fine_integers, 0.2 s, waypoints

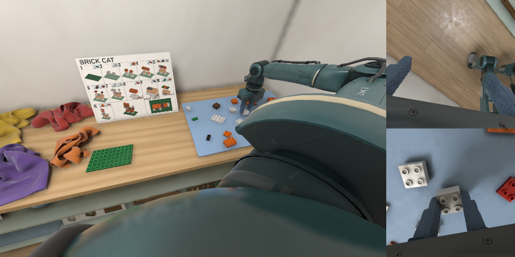R 285 -624 44, 0 -1 -100, -46 -89 1, 31. L 336 469 225, 0 0 -100, 0 -100 0, 110. Base. Head -44 46. Camera 87 -56 464, 50 -48 -72, -69 -72 0
28467,-62435,4373,30448,-7489,-33,3057,33576,46878,22539,-31411,13,1,11000,0,0,0,-7666,8065

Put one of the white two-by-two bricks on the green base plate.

28468,-62436,6373,30446,-7491,-51,38,33569,46893,22530,-31411,17,0,11000,-17,-14,-2,-7646,8058
